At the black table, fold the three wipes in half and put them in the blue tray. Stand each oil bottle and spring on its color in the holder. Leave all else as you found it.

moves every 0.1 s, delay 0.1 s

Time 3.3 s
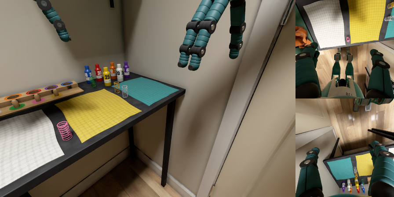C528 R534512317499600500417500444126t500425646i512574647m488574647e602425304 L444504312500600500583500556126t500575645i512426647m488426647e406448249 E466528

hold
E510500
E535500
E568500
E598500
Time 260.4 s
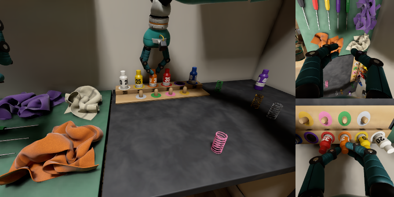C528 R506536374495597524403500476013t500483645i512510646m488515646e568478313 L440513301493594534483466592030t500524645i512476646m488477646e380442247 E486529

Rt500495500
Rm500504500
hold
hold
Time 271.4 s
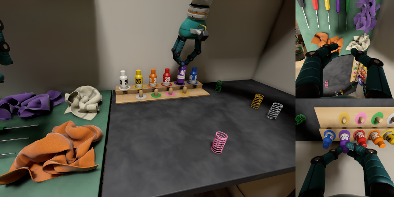C528 R535529378494596526403500476008t500486645i512511646m488513646e591475308 L440513301493594534483466592030t500524645i512476646m488477646e380442247 E486529

hold
hold
hold
R500501500
hold
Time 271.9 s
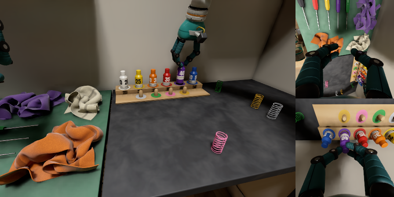C528 R535530379494596527403500476008t500486645i512511646m488513646e590475308 L440513301493594534483466592030t500524645i512476646m488477646e380442247 E486529

R500502500
hold
R500502500
R500503500e500497500
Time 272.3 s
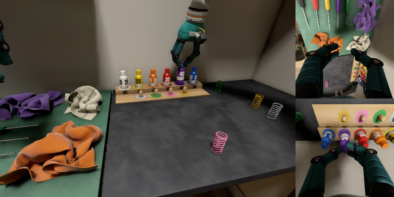C528 R535531379494596527403500476008t500486645i512511646m488513646e590475308 L440513301493594534483466592030t500524645i512476646m488477646e380442247 E486529

R500504500
R501504501
R500506500
R500506500
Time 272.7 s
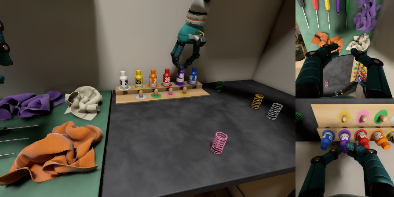C528 R535533379494596527403500476008t500486645i512511646m488513646e590475308 L440513301493594534483466592030t500524645i512476646m488477646e380442247 E486529

R500506500
R500505500
R500504500
hold
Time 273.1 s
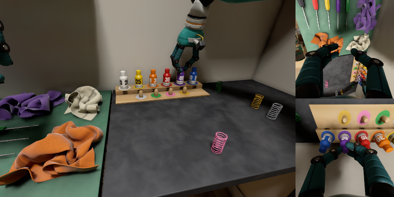C528 R535535379494596527403500476008t500486645i512511646m488513646e590477308 L440513301493594534483466592030t500524645i512476646m488477646e380442247 E486529

R500501500
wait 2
R500501500t500503499i500497499m500497499
Rt500501500i500499500m500499500
Rt500498500i500502500m500502500
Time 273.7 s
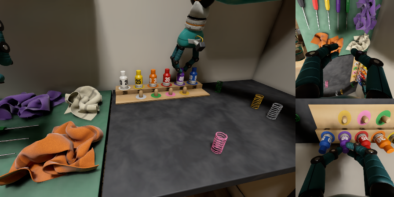C528 R535536379494596527403500476009t500486645i512511646m488513646e590477308 L440513301493594534483466592030t500524645i512476646m488477646e380442247 E486529

Rt500497500i500503500m500503500
Rt500496500i500504500m500504500
Rt500493500i500510500m500508500
Rm500506500
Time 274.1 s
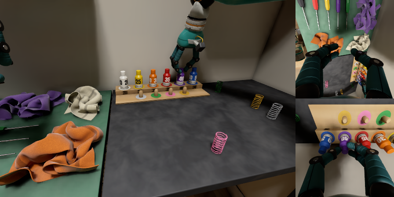C528 R535536379494596527403500476016t500482645i512514646m488517646e590477308 L440513301493594534483466592030t500524645i512476646m488477646e380442247 E486529

hold
hold
hold
R500497500t500496500i500503500m500503500
R500495500
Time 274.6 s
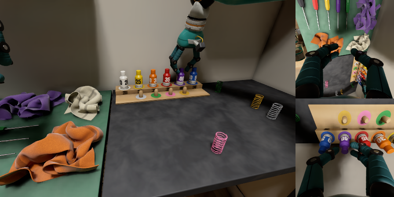C528 R535536379494596527403500476027t500477645i512522646m488522646e590477308 L440513301493594534483466592030t500524645i512476646m488477646e380442247 E486529

R500493500i500503500
R500492500
R500491500
R500492499
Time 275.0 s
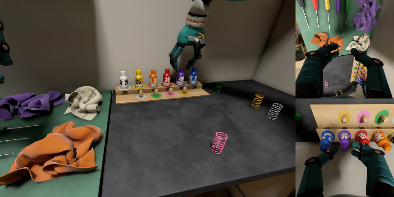C528 R535533379494596527403500476034t500474645i512525646m488524646e590476308 L440513301493594534483466592030t500524645i512476646m488477646e380442247 E486529

R502493497498500500500
R505494494497500500500
R512494488496500499500
R518495483495500498500
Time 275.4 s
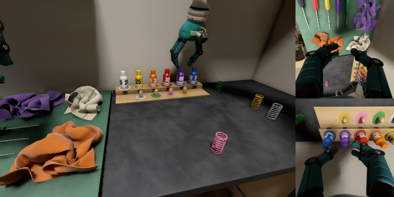C528 R536530378493597525403500476034t500474645i512525646m488525646e591474308 L440513301493594534483466592030t500524645i512476646m488477646e380442247 E486529

R521498485495500499500
R523501490496500499500
R525503495496500499500
R526505498496500499500
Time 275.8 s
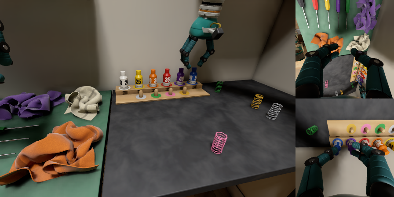C528 R543529372495598519403500476034t500474645i512525646m488525646e598473305 L440513301493594534483466592030t500524645i512476646m488477646e380442247 E486529

R528507500496500499500
R529507501497500499500
R528508501498500499500
R527510502
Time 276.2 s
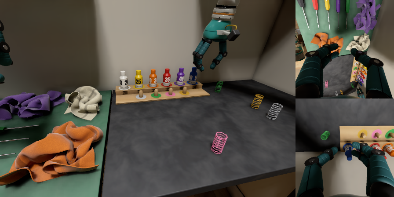C528 R557532371497599513403500476034t500474645i512525646m488525646e603473302 L440513301493594534483466592030t500524645i512476646m488477646e380442247 E486529

R526511502499500500500
R525512502
R519513502
R515513502
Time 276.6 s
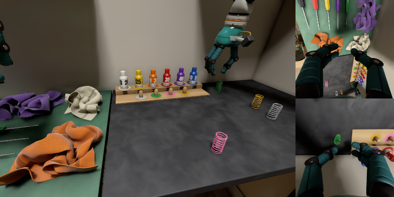C528 R568536372497599512403500476034t500474645i512525646m488525646e607474299 L440513301493594534483466592030t500524645i512476646m488477646e380442247 E486529

R511512501e503500498
R507511500
R504511501
R501511500
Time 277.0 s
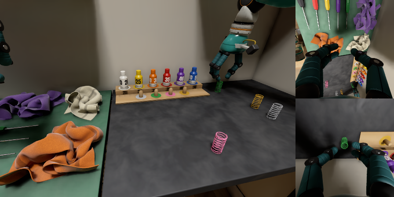C528 R573541372497599512403500476034t500474645i512525646m488525646e608475298 L440513301493594534483466592030t500524645i512476646m488477646e380442247 E486529

R500510500
R500509500
R500509500
R500507500
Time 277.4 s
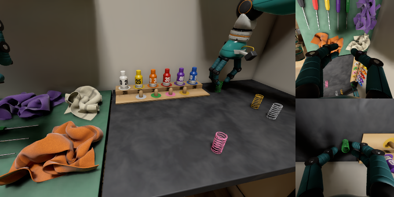C528 R574546372497599512403500476034t500474645i512525646m488525646e608477298 L440513301493594534483466592030t500524645i512476646m488477646e380442247 E486529

R500504500
hold
hold
R499500500t500504500i500496500m500497500
R498500500m500496500
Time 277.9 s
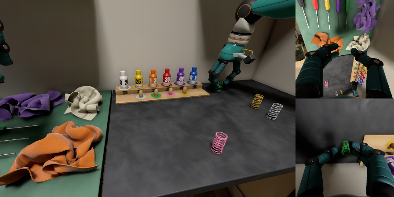C528 R574548372497599512403500476034t500474645i512525646m488525646e607478298 L440513301493594534483466592030t500524645i512476646m488477646e380442247 E486529

Rt500504500i500496500m500496500
Rt500504500i500496500m500496500
Rt500504500i500496500m500496500
Rt500504500i500496500m500496500
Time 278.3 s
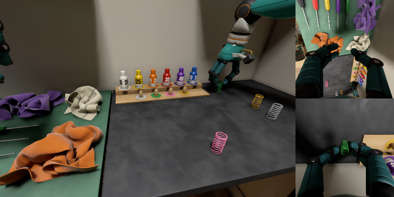C528 R573548372497599512403500476025t500478645i512521646m488520646e607478299 L440513301493594534483466592030t500524645i512476646m488477646e380442247 E486529

Rt500504500i500496500m500496500
Rt500504500i500496500m500496500
Rt500504500i500496500m500496500
Rt500499500i500496500m500501500
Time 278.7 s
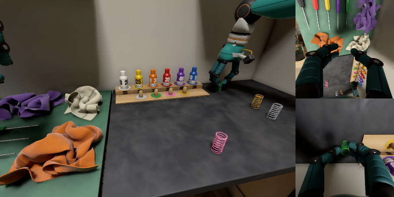C528 R573548372497599512403500476016t500483645i512516646m488516646e607478299 L440513301493594534483466592030t500524645i512476646m488477646e380442247 E486529

Ri500496500m500501500
Ri500495500
Ri500495500
R500497500i500495500
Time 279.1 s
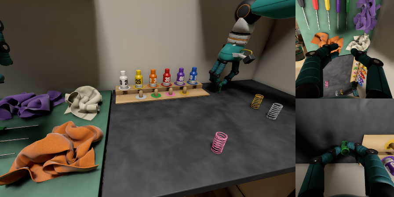C528 R573548372497599512403500476016t500482645i512512647m488517647e607478299 L440513301493594534483466592030t500524645i512476646m488477646e380442247 E486529

R499494499i500495500
R499491499i500495500
R498489498t500503499i500498499m500497499
R496488498t500503500i500498500m500497500
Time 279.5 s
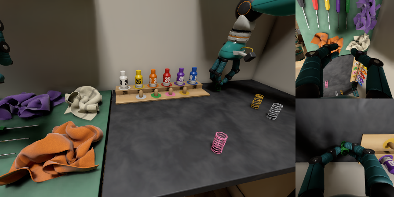C528 R573546372497599512403500476013t500482645i512507647m488517647e608477298 L440513301493594534483466592030t500524645i512476646m488477646e380442247 E486529

R494489497t500504500m500495500
R488489495t500501500i500499500m500499500
R481489494t500504498i500496498m500496498
R475491493t500507497i500494497m500494497
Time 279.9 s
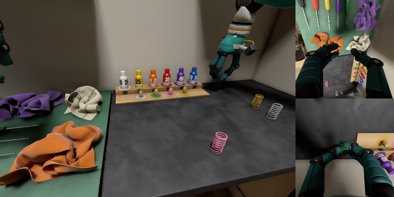C528 R570541370497599512403500476010t500483646i512505647m488516647e608475298 L440513301493594534483466592030t500524645i512476646m488477646e380442247 E486529

R471493492
R471496494t500508497m500492497
R471498495i500499500
R471499494t500506498i500498500
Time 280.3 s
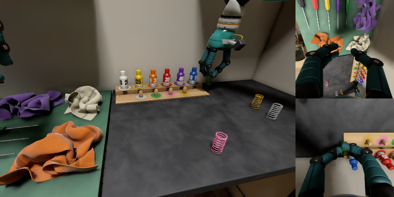C528 R558537368497599512403500476006t500485645i512500644m488516646e605475301 L440513301493594534483466592030t500524645i512476646m488477646e380442247 E486529

R469499494
R469499494t500506498i500498499m500491497e485500509
R468500493
R468499494
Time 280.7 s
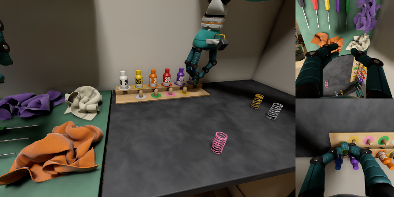C528 R546537365497599512403500476005t500485645i512499644m488516646e599476304 L440513301493594534483466592030t500524645i512476646m488477646e380442247 E486529

R469500495
R469500495
R469501495
R469500497
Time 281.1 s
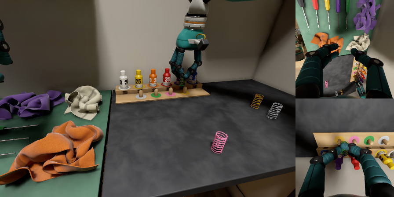C528 R531537362497599512403500476005t500485645i512498644m488516646e591477308 L440513301493594534483466592030t500524645i512476646m488477646e380442247 E486529

R471500498
R474501498
R478501498
R481502498
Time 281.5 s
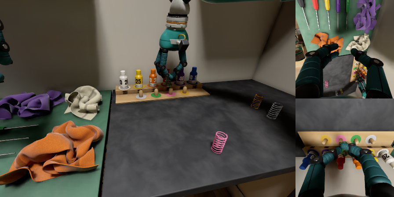C528 R520537361497599512403500476005t500485645i512498644m488516646e581479311 L440513301493594534483466592030t500524645i512476646m488477646e380442247 E486529

R485502499
R488503500
R491503500
R493503499
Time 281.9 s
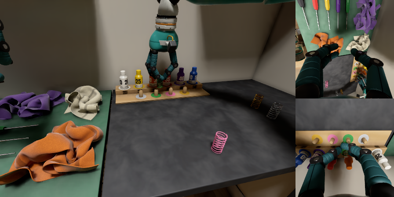C528 R511538361497599512403500476005t500485645i512498644m488516646e575480312 L440513301493594534483466592030t500524645i512476646m488477646e380442247 E486529

R495502500
hold
hold
R500500500
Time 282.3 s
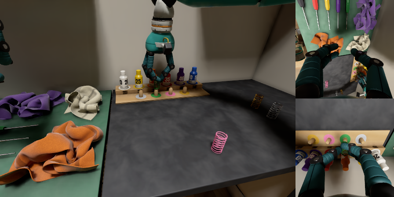C528 R509539361497599512403500476005t500485645i512498644m488516646e573480312 L440513301493594534483466592030t500524645i512476646m488477646e380442247 E486529

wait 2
R500500499500500502500
R501500498500500504500
R501500497501500505500
R501501498501500504500e509499498
R501502499500500502500
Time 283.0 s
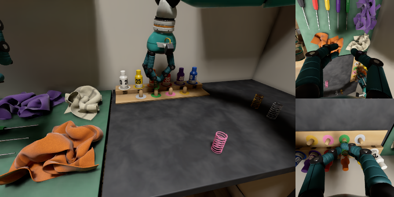C528 R509539360492599512403496476005t500485645i512498644m488516646e576481311 L440513301493594534483466592030t500524645i512476646m488477646e380442247 E486529

R499502500
R500505500
R500505500
R500506500
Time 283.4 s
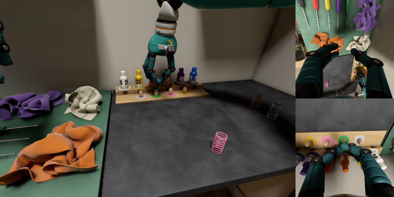C528 R509540360491599512403494476005t500485645i512498644m488516646e577481311 L440513301493594533483466592030t500524645i512476646m488477646e380442247 E486529

R500506500
R500507500
R500507500
R500506500
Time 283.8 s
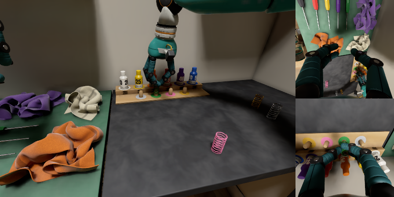C528 R509543360491599513403494476005t500485645i512498644m488516646e577483311 L440513301493594534483466592030t500524645i512476646m488477646e380442247 E486529

R500505500
R500504500
R500503500
hold
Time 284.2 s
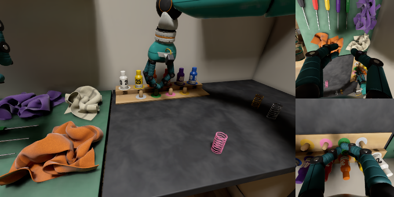C528 R509545360491599512403494476005t500485645i512498644m488516646e577484311 L440513301493594534483466592030t500524645i512476646m488477646e380442247 E486529

hold
R500500500
hold
Rt500504499m500493498
Rt500501499m500498499
R500501500t500499500i500501500m500501500
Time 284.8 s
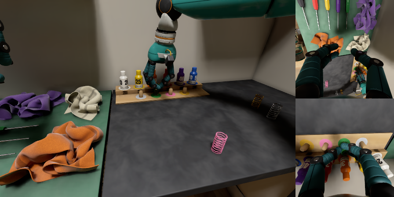C528 R509546360491599512403494476005t500485645i512498644m488516647e577484311 L440513301493594534483466592030t500524645i512476646m488477646e380442247 E486529

Rt500498500i500503500m500502500
Rt500497500i500504500m500503500
Rt500496500i500505501m500504500
Rt500490500i500521502m500510500
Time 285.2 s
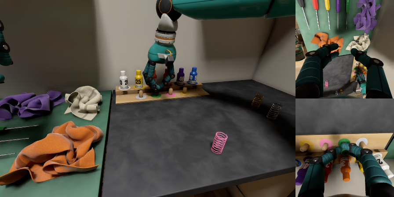C528 R509546360491599513403494476009t500483645i512500643m488518647e577484311 L440513301493594534483466592030t500524645i512476646m488477646e380442247 E486529

Rt500493501i500522503m500507500
Ri500519502m500503500
hold
hold
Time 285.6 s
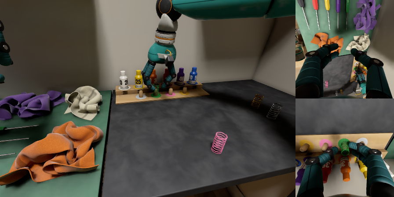C528 R509546360491599512403494476031t500475646i512520646m488526647e577484311 L440513301493594534483466592030t500524645i512476646m488477646e380442247 E486529

Ri500502500
hold
hold
R500496500
R500492500
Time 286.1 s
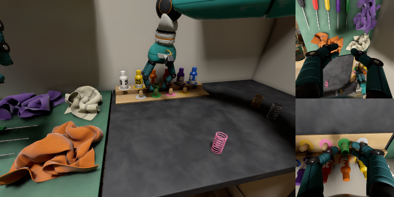C528 R509546360491599512403494476033t500474646i512525646m488525647e577484311 L440513301493594534483466592030t500524645i512476646m488477646e380442247 E486529

R501490499
R501490498
R500489498
R501489497
